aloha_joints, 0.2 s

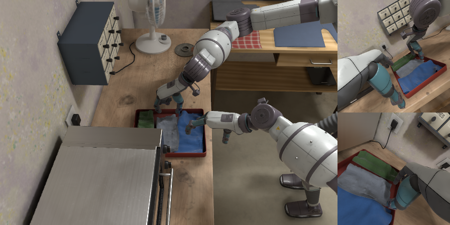R joints 95 18 -76 90 33 -82 68, 820 90 886, 2 -1 -100, 100 1 2, 38, tips 21 18 154, 23 99 155, 9 54 93. L joints 80 78 -64 133 30 -49 67, 652 281 967, 32 -13 -94, -94 11 -33, 119, tips 22 14 152, 30 -128 154, 5 -130 155. Torso joints 435. Base. Camera 700 985 1855, 9 -67 -74, -100 -9 -4
[1.393, 1.368, -1.122, 2.315, 0.526, -0.852, 1.166, 1.00, 0.022, 0.014, 0.152, 0.030, -0.128, 0.154, 0.005, -0.130, 0.155, 1.659, 0.318, -1.320, 1.577, 0.584, -1.431, 1.181, 0.32, 0.021, 0.018, 0.154, 0.023, 0.099, 0.155, 0.009, 0.054, 0.093, 0.435, 0.000, 0.000, 0.000]

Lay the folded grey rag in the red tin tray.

[1.394, 1.367, -1.122, 2.316, 0.525, -0.854, 1.166, 1.00, 0.022, 0.013, 0.153, 0.030, -0.130, 0.154, 0.005, -0.131, 0.155, 1.669, 0.341, -1.308, 1.635, 0.575, -1.455, 1.186, 0.45, 0.021, 0.006, 0.154, 0.021, 0.110, 0.155, 0.009, 0.054, 0.093, 0.435, 0.000, 0.000, 0.000]
